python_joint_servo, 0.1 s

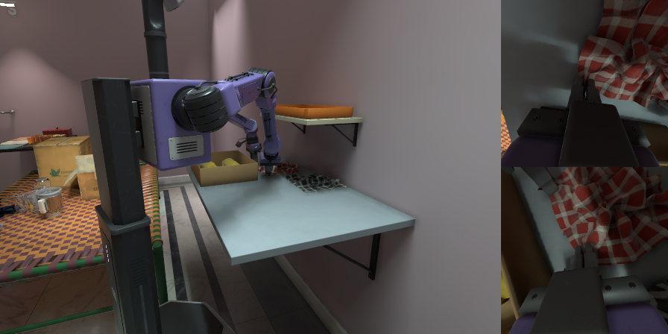R joints 112 -17 18 74 -118 13 79, 599 80 820, 36 50 -79, 81 -58 0, 7. L joints 99 23 44 59 -40 -63 23, 648 240 815, 10 -4 -99, -30 -95 1, 11. Torso joints 739. Base. Camera -298 -865 1191, 62 74 -26, 77 -64 -1
right.servo_j([1.947, -0.292, 0.321, 1.297, -2.054, 0.221, 1.383])
right.gripper.move(0.007)
left.servo_j([1.724, 0.406, 0.766, 1.024, -0.703, -1.103, 0.393])
left.gripper.move(0.011)
torso.move(0.739)
base.move(0.000, 0.000, 0.000)

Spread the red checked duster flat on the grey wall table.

right.servo_j([1.943, -0.293, 0.319, 1.293, -2.055, 0.221, 1.383])
right.gripper.move(0.002)
left.servo_j([1.721, 0.402, 0.767, 1.018, -0.701, -1.104, 0.393])
left.gripper.move(0.001)
